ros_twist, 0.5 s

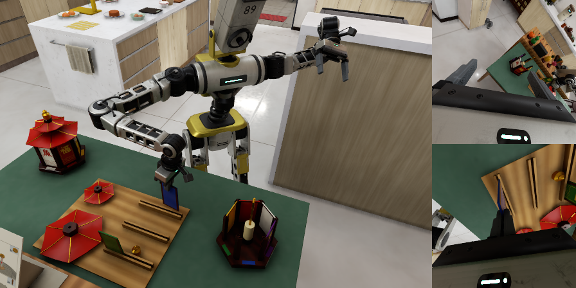R 342 -345 176, -14 -11 -98, 62 -78 1, 3. L 304 311 496, 74 -32 -59, -15 -94 32, 110. Base. Camera 1049 -472 953, -71 31 -63, 37 93 3

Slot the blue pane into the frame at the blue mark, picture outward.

right_twist: {linear: {x: 0.029, y: 0.025, z: 0.081}, angular: {x: 0.00, y: -0.01, z: -0.70}}
right_gripper: {position: 0.000}
left_twist: {linear: {x: 0.000, y: 0.000, z: 0.000}, angular: {x: 0.00, y: 0.00, z: 0.00}}
left_gripper: {position: 0.110}
cmd_vel: {linear: {x: 0.000, y: 0.000}, angular: {z: 0.000}}
